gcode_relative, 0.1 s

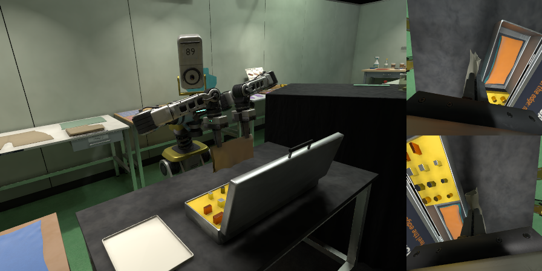R 389 -132 202, 16 -1 -99, -99 4 -16, 2. L 395 35 201, 16 -1 -99, 99 -3 16, 2. Base. Camera 1114 -765 557, -76 58 -31, 62 78 -6

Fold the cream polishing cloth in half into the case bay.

T1 G91 G1 X10.0 Y14.4 Z0.5 A-0.2 B-0.8 C0.2 S0.0
T2 G91 G1 X10.3 Y14.5 Z0.3 A-0.1 B-0.7 C-0.1 S0.0
